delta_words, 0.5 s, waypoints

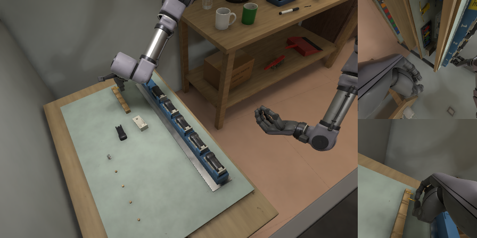R -280 655 699, -12 99 2, -34 -6 94, 0, tips 16 38 108, 21 53 110, 5 44 72, -11 40 64, -27 38 57. L 274 666 552, -57 -40 71, 51 -86 -8, 10, tips 15 -34 124, 22 -59 125, 5 -59 125, -12 -60 122, -31 -61 110. Base. Camera 707, -4 78 62, 100 5 0

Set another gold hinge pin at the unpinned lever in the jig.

R right 102 up 42 near 21 tipnear 10 cw 1 tipright 8t501506497i500493496m500500494r500501494l500501496 L right 0 tipaway 0 close 1t500500500i500500499m500501499r500500500l499499500 B499500500
